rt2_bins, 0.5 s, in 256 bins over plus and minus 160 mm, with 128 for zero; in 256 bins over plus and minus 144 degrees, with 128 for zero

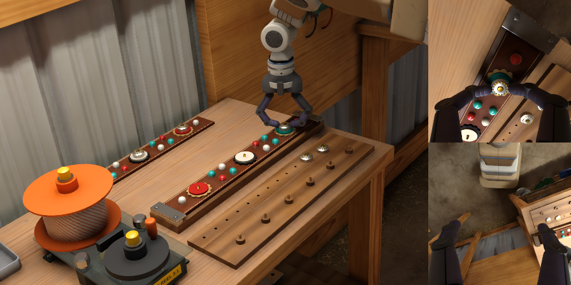R 284 16 303, 0 0 -100, 0 100 0, 126, tips 0 -74 146, 0 74 147. L 493 335 38, 0 1 -100, -56 -83 0, 24, tips 0 22 129, 0 -19 130. Base. Camera -618 887 717, 83 -28 -49, -37 -92 -11

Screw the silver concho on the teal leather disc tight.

0 128 128 128 128 128 128 0 128 128 128 128 128 128 128 128 127 128 128 128 186 128 131 128 128 123 128 128 128 128
